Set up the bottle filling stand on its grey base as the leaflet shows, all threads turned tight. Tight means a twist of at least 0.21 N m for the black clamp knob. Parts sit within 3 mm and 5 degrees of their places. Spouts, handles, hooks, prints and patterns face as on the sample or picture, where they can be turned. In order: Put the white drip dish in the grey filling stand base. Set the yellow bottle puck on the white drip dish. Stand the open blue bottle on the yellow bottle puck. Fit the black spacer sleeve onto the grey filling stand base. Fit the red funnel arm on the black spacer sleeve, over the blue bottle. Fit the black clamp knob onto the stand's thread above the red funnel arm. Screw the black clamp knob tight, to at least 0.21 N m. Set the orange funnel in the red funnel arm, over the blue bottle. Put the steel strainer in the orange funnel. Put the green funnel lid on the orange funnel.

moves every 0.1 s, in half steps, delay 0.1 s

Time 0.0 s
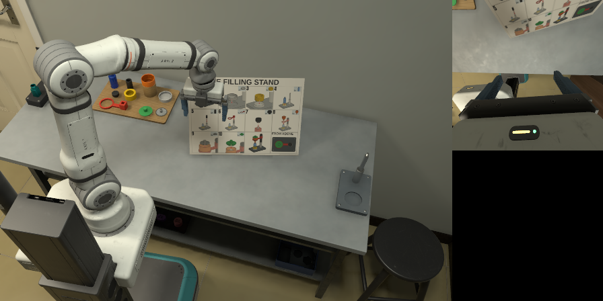C551 R486730467500600499598500482110e417638415

hold
R500494500
R500480500e500482500
R500464500e500464500
R500450500e499452499
R500446500e499454499
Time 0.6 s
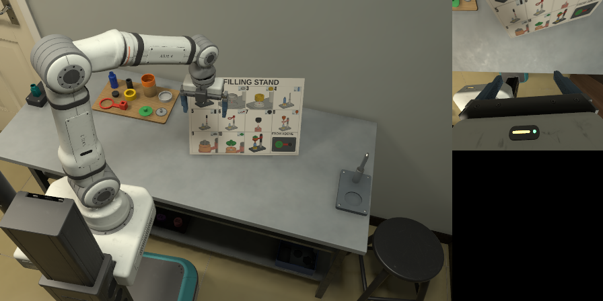C551 R486725467500600499598500482110e417634414

R500448500e499456499
R500458500e500456500
R500474500e504458504
hold
hold
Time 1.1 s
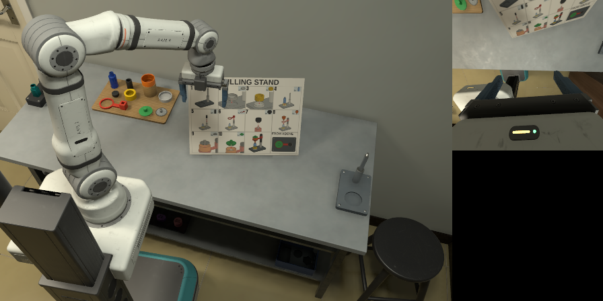C551 R485715467500600499598500482110e417623414

hold
hold
hold
B499500498
R500498500 B494500488
B486500472
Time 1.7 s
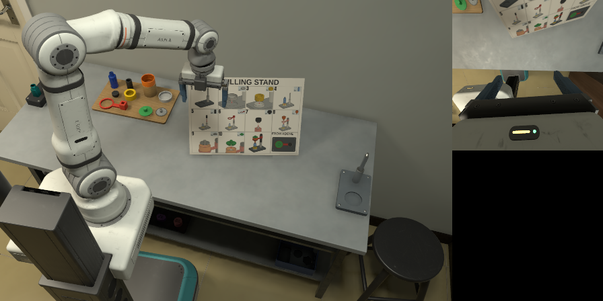C551 R485715467500600499598500482110e417622415

R500498494 B477501452
B470501434
R503500497 B465501418
B461502405
B460503396
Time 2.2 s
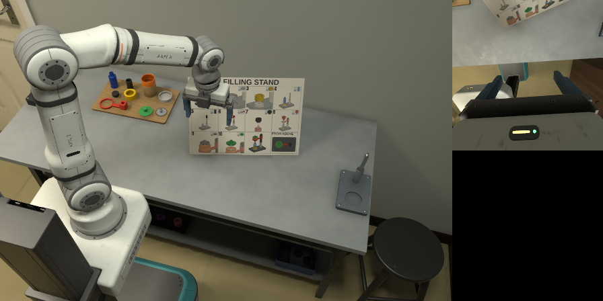C551 R490715446500600499596500472110e416622402

R500500497 B461503391
B464504393
B468505404
B475505419
R499498502 B484505439
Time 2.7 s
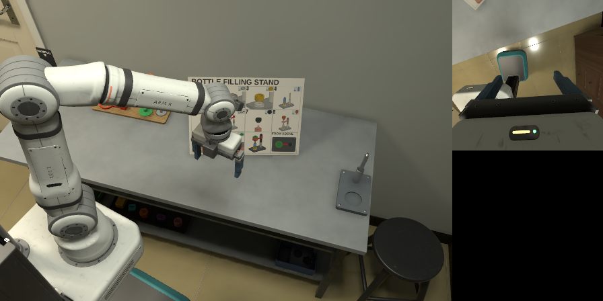C551 R496715404500600499586500449110e413622380

R507502505 B492507466
R498500506 B499509481
R495498507 B503509478
B505509464
B508509447
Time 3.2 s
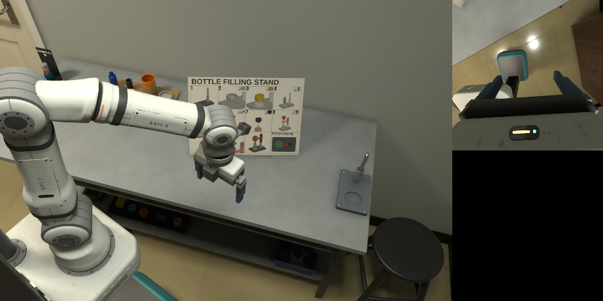C551 R498715391500600499580499440110e413622375

R497500497 B510508430
B512507412
R504502499 B513507396
R499498498 B515506384
R500498498500502500500 B517504374
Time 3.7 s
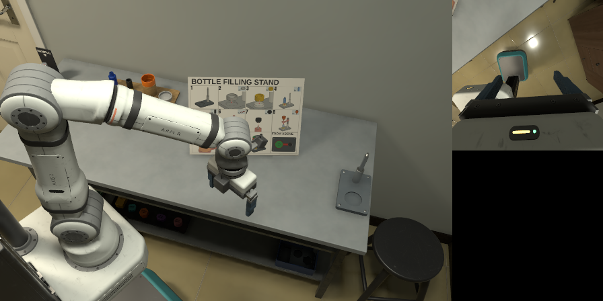C551 R505715381500600499571500430110e419622377

B516505368
B515505365
R492498500 B516501371
B516498381
B512502394
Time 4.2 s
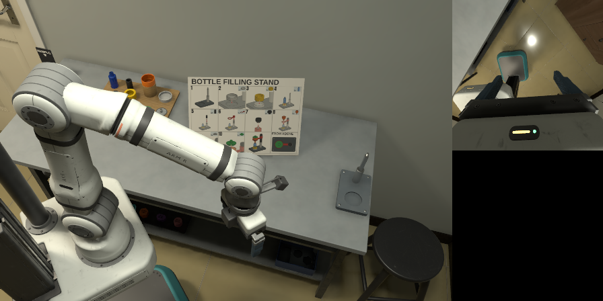C551 R511714356500600499548499412110e428622376

B511500408
R495496503 B511496432
R513506495 B508497447
R501500502500498500500 B504498464
R492494507 B503497483
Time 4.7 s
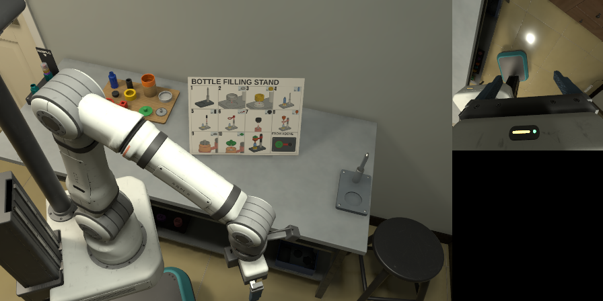C551 R511716335499600500527500404110e433622374

R504502501 B503496499
R506502500 B505496513
B508496528
R499498503 B511497546
B513497563
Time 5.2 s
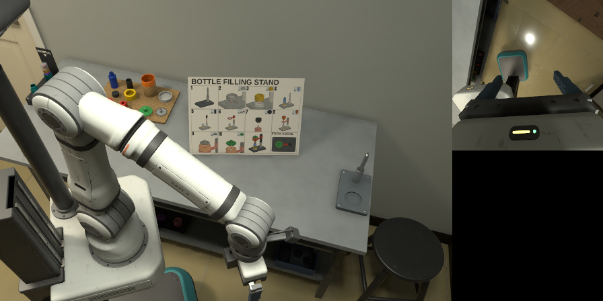C551 R511715336500600499527500404110e435622375

B516497577
R501500504 B517498589
B519499600
B520499611
B522500619
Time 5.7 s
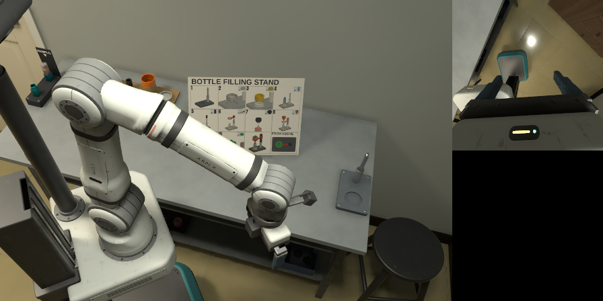C551 R524715356500600500542500409110e442622382

R500500502500498500500 B523501629
B524503634
B523503635
B523504634
B524507631
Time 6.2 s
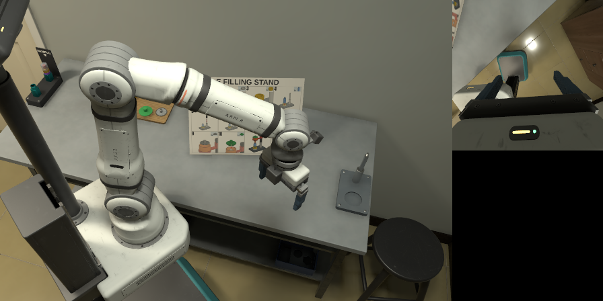C551 R535715392500600499566499425110e449622393

B524507623
B519504613
B519507602
B521512580
R494500517 B517508563
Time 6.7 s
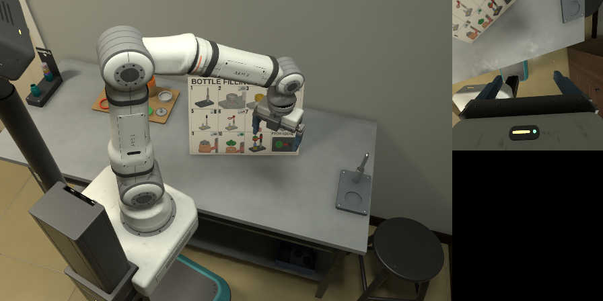C551 R534715434500600500588500453110e452622408

R505500491 B512506554
R508500484502502501500 B511510540
R494500505 B508511528
B504509519
B501510511
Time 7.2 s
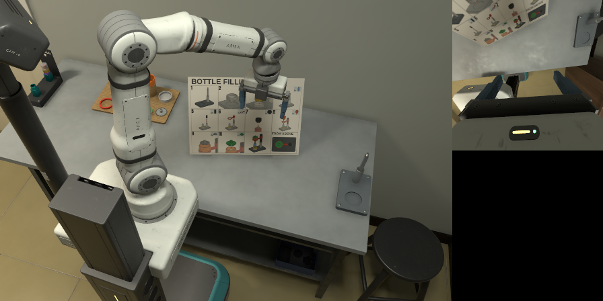C551 R527715459500600499595499468110e453622417

R502498494
hold
hold
hold
hold
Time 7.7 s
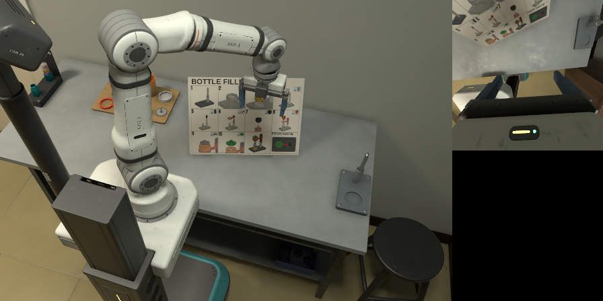C551 R528715459500600499595500469110e453622417

R499500502
hold
hold
hold
B500500500 E505500
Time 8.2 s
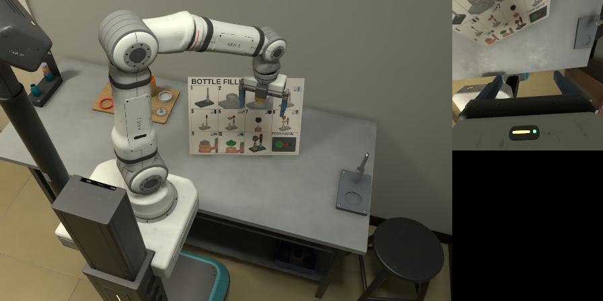C551 R528715459500600499595500469110e453622417

E525498
E552497
E571495
E569496
hold
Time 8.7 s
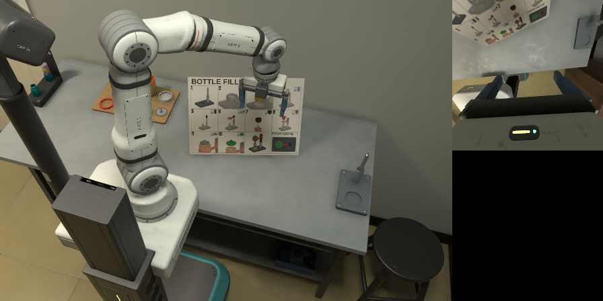C551 R528715459500600499595500469110e453622417

hold
hold
hold
hold
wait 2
R486504512500498500462
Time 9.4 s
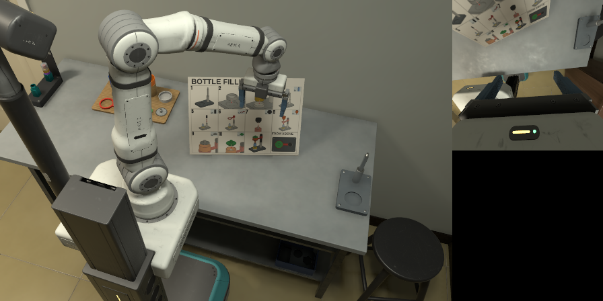C551 R528715459500600499595500469110e453622417

R466510525500496500500
R442516544500494500500
R429522555500492500500
R418526565501490502500
R412526569501490502500
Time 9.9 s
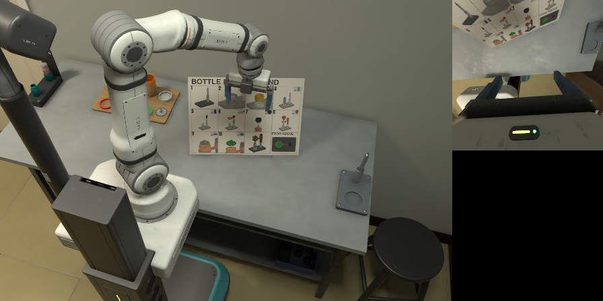C551 R516719469501600499596499474110e450622416

R410526570501490502500
R407528570501490502500
R410528570501488502500
R410528570501488502500
R408528571501490502500
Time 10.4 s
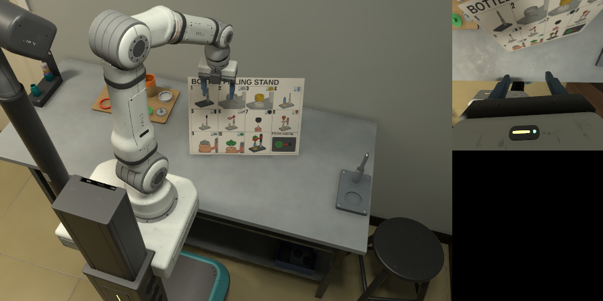C551 R493726486500600499599499483072e449622418

R407528570501490502500
R408528571503490501500
R410528570501490502500
R410528570501490502500
R410528570501488502500
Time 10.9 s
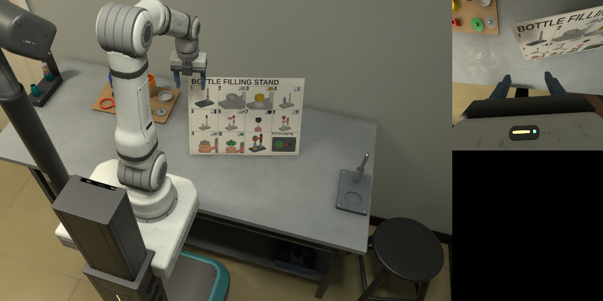C551 R471733504501600499600499492072e449623428

R409526569501488502500
R409524566501490502500
R419516552501492502500
R432510536501494502500
R453502520501496502500
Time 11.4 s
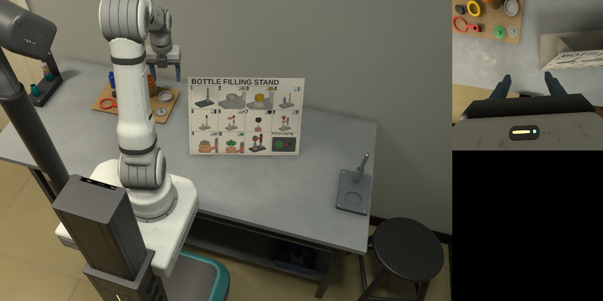C551 R449738519500600499600500500072e446626442

R467502512501496502500
R468506517501496502500
R463514527500494500500
R466532550500492500500
R475554570500490500500
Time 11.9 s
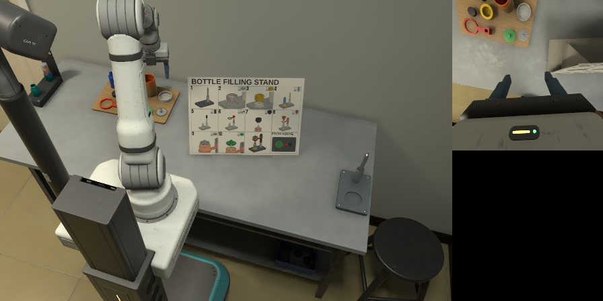C551 R439740525500600500600500505072e443628448

R486568584501490502500
R491574588500490500500
R494574588500490500500
R494576588503488501500
R494576588503488501500
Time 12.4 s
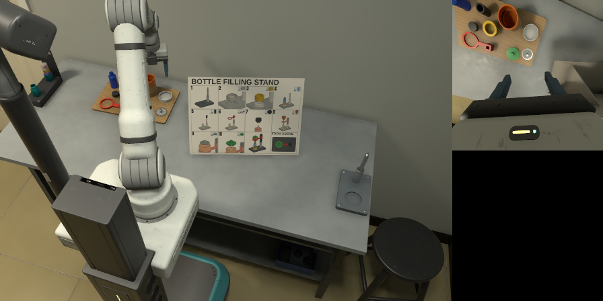C551 R436758546500600499599500514072e441641471

R495574585502488499500
R496572580502490499500
R497568567501492502500
R498554540501496502500
R500536517
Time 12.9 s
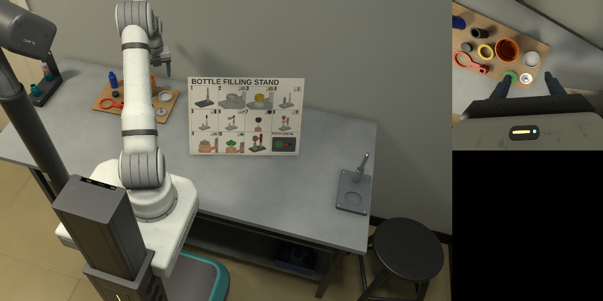C551 R435776566500600499597501522072e439660491

R499520503
R500510500
hold
hold
hold
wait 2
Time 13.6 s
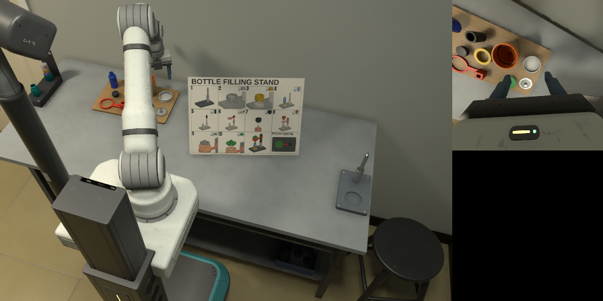C551 R435781567500600500597500522072e439664494

R512508499
R523518499
R522536500
R512550499
R504566499
R502574499
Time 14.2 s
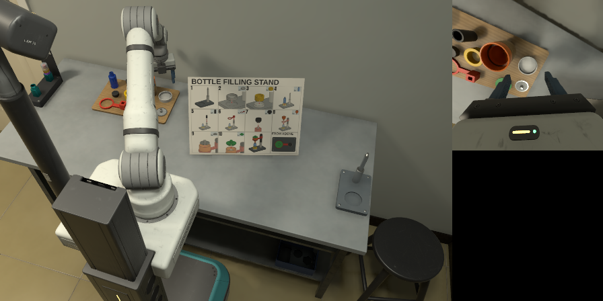C551 R438787567500600500597501523072e441667497

R500568500
R500554500
R500536500
R500526500502500499480
R500514500
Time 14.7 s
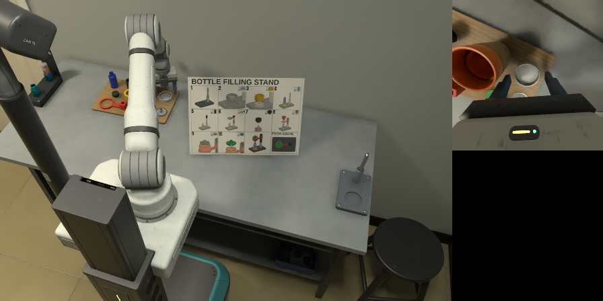C551 R438802566500600500597501523072e441677502

R499508498
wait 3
R500500500500500500493
R500500500500500500504
hold
hold
R500482500
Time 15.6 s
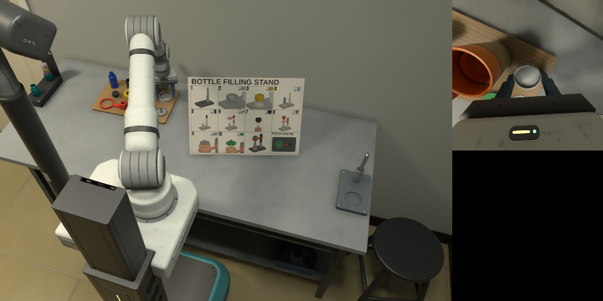C551 R438804566500600500597500523056e441678503

R500462500
R500442500
R500432500
R500424500
R499420496498502501500
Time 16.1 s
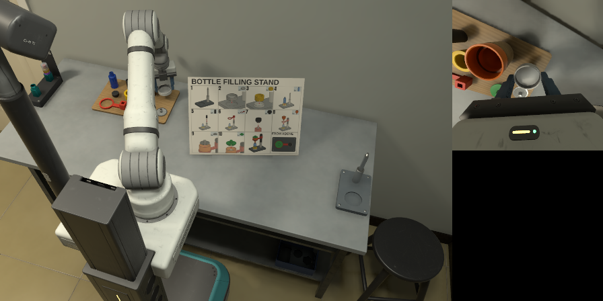C551 R438793567500600501597500523056e441672499

R500424483
R498434465500502500500
R498452436500502500500
R496468411499504498500
R496478394
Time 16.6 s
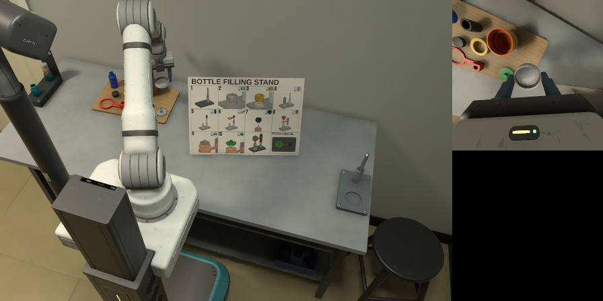C551 R438777557500600500598500521056e441658489

R496480390500504500500
R496480387
R496480387498504501500
R495480388
R496478390497504499500
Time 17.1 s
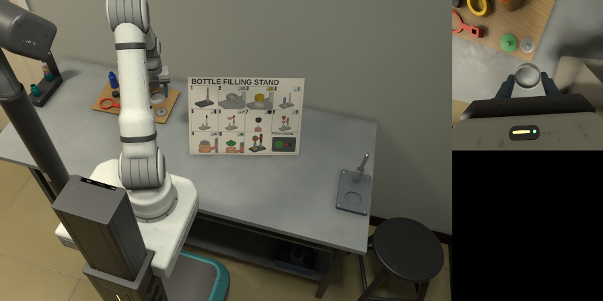C551 R437772529500600501598500517056e441642473

R496480397
R496482408500504500500
R497488432
R499492455
R500496478
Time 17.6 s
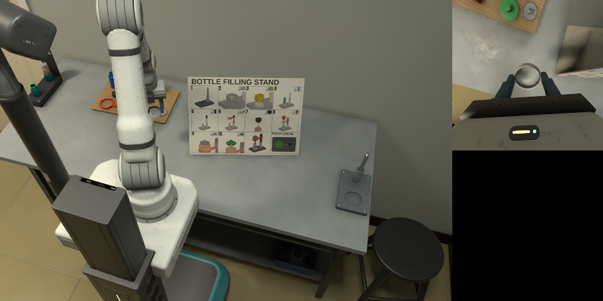C551 R436767507500600501599500515056e441632456

hold
hold
R500500500
R502500499
R519500492
R540502485500502500500
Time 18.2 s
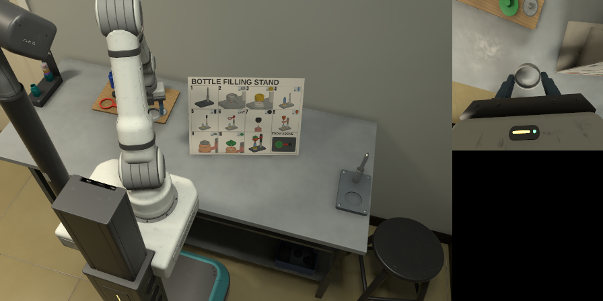C551 R436767505500600500599500515056e441631454

R568504476
R590506469499504498500
R605506463499504498500
R611506461500504500500
R612506458500504500500
